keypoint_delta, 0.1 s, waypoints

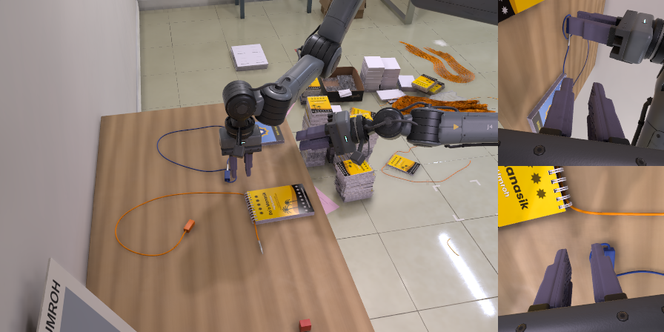R -28 789 889, -1 100 0, -99 -1 -16, 25. L 126 722 923, -93 34 15, -34 -94 6, 20. Base. Camera 830, -1 66 75, 100 1 0

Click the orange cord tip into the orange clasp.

R500500497501501500500501501 L501500499500500498500500498 B517516502
